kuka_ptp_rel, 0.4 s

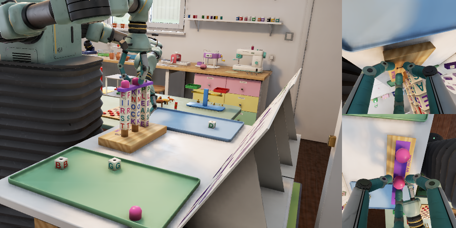R joints 101 29 -89 117 139 -113 -14, 407 -103 215, 0 0 -100, -76 65 0, 35, tips 0 -26 146, 22 13 146, -22 13 146. L joints 71 40 -94 125 78 -55 -66, 397 4 53, 11 -61 -79, 98 18 0, 22, tips 0 19 147, 16 -10 146, -16 -9 147. Torso joints 345. Base. Camera 701 -1089 395, -16 95 -28, 98 18 5

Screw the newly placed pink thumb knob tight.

R: PTP_REL {A1 -8.41, A2 -1.03, A3 10.68, A4 -0.31, A5 5.67, A6 -14.44, A7 -41.53}
R: GRIP(35.0)
L: PTP_REL {A1 -0.46, A2 -0.07, A3 -0.08, A4 -0.17, A5 -0.53, A6 0.15, A7 -0.06}
L: GRIP(24.9)
